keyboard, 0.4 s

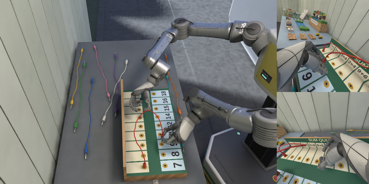R 12 946 813, 3 71 -71, -100 0 -3, 11, tips 17 31 122, 18 70 123, 7 47 80, -11 44 71. L 111 952 669, -75 64 15, 19 0 98, 0, tips 18 -40 122, 19 -65 124, 7 -48 70, -11 -46 62. Base. Camera 1056, 0 71 71, 100 0 0

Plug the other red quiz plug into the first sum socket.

L> x1
